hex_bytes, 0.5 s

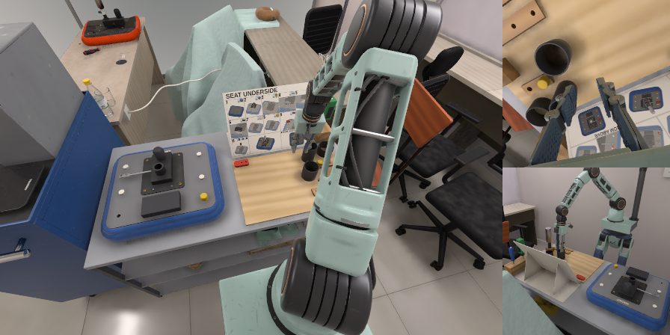R 205 633 611, 0 99 12, -100 0 -1, 39. Base. Camera 772, 0 78 62, 100 0 0

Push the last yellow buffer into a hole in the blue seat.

80933AA237E093A5C4B74800800800
